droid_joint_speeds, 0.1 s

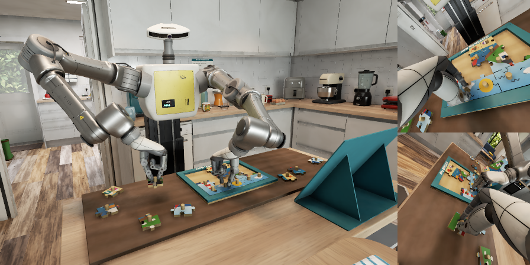R joints 93 77 -127 106 -26 25 94, 542 -264 87, 1 -1 -100, 25 97 -1, 0, tips 16 38 135, 17 61 135, 7 47 73, -10 45 65. L joints 87 5 -126 20 -17 99 35, 630 -42 48, -3 -1 -100, 97 24 -3, 7, tips 16 -34 134, 17 -67 136, 7 -48 73, -11 -45 65. Torso joints 769. Base. Camera 1256 -472 412, -86 45 -24, 47 88 -3

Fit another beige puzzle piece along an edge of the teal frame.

[0.70, -0.66, -0.72, 0.49, 0.09, -1.35, 1.24, 1.00, 0.000, 0.000, 0.000, 0.000, 0.000, 0.000, 0.000, 0.000, 0.000, 0.000, 0.000, 0.000, 0.15, 0.17, 0.11, 0.37, -0.03, -0.15, 0.17, 0.90, 0.000, 0.000, 0.000, 0.000, 0.000, 0.000, 0.000, -0.010, 0.010, 0.000, 0.000, 0.020, 0.001, 0.000, 0.000, 0.00]
